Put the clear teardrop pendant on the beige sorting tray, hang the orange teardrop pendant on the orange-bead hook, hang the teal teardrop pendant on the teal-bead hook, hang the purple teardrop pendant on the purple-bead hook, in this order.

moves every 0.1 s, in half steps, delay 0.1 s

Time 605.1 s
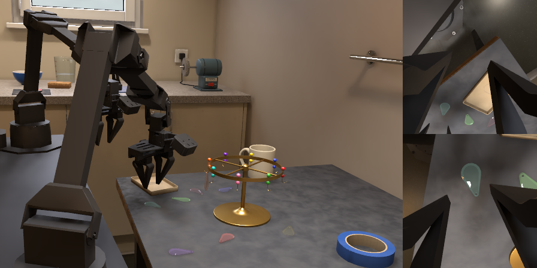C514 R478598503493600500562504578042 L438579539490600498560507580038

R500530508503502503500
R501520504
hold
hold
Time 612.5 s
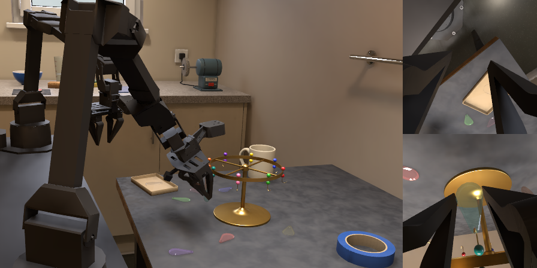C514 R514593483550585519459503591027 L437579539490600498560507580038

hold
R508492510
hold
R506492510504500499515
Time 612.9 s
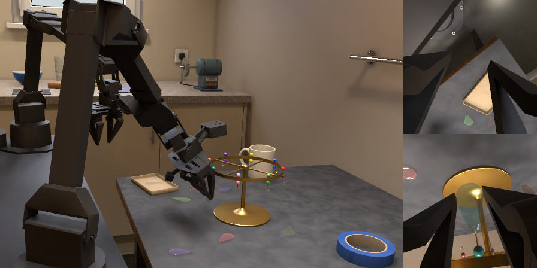C514 R515593483550585520459503591027 L437579539490600498560507580038

hold
hold
hold
hold
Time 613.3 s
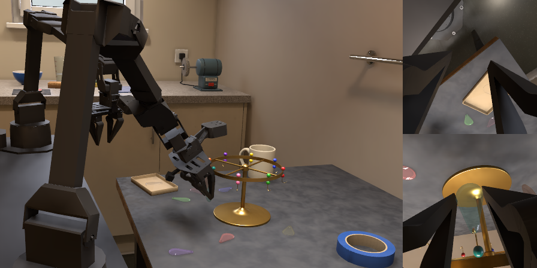C514 R515593483549585520459502591027 L437579539490600498560507580038

hold
hold
hold
hold
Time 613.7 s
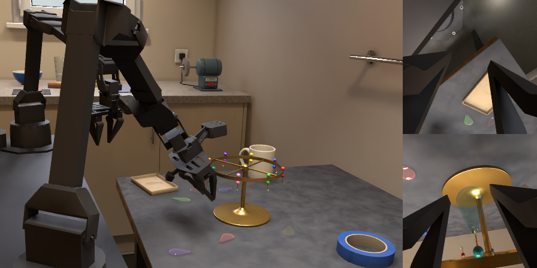C514 R515593483549585520459502591042 L437579539490600498560507580038

hold
R493476496504502499500
R478462482506504502500
R466456450502512507500
R461448419498520514500
R462458395493530525500
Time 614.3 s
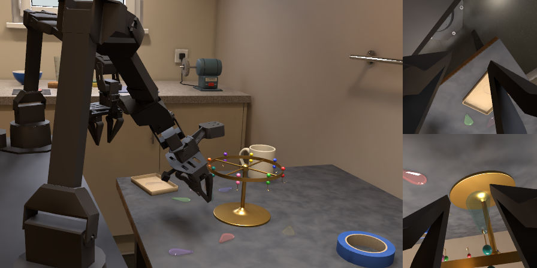C514 R512593479548586517463502593042 L437579539490600498560507580038

R462474378491536535500
R459488371490542547500
R452500376492544556500
R448520393495542559500
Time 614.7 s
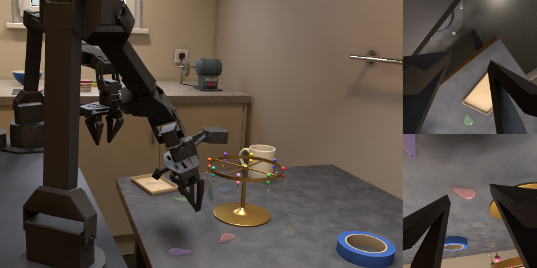C514 R505592460532595502479505598042 L437579539490600498560507580038

R446536415497538557500
R457546443500530546500
R471546468504522532500
R484546483503514519500
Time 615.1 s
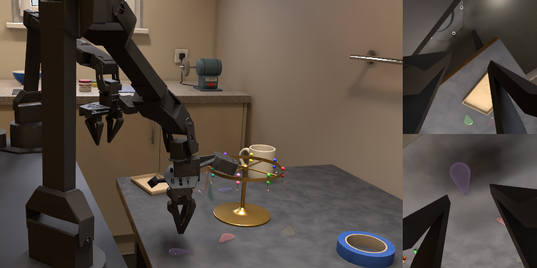C514 R498598447503600496496505600042 L437579539490600498560507580038

R492540492
R497528495
R499518498
hold
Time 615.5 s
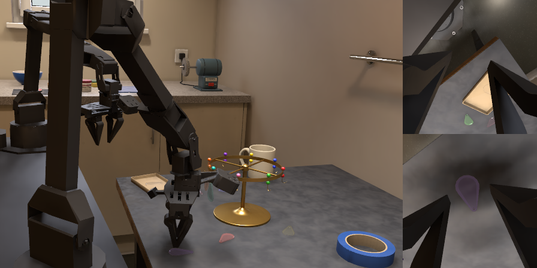C514 R496603446497600497500503600042 L437579539490600498560507580038

hold
hold
hold
R501508498
R501514496
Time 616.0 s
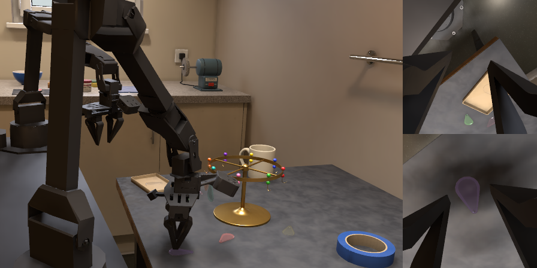C514 R496604446497600497500503600042 L437579539490600498560507580038

R499520496
R499520496
R499518498
R501514498
